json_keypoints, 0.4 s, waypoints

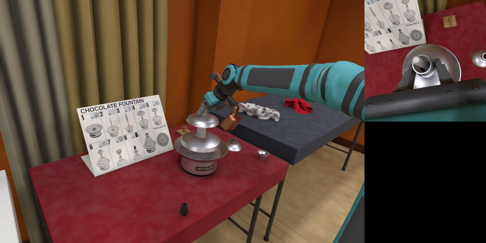R 699 1 281, 59 16 -79, 26 -97 0, 43. Camera -94 521 637, 81 -43 -40, -44 -89 5
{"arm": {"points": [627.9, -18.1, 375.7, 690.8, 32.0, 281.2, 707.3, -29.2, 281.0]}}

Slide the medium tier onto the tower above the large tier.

{"arm": {"points": [628.0, -18.7, 335.1, 692.2, 26.5, 240.5, 706.0, -25.0, 240.3]}}
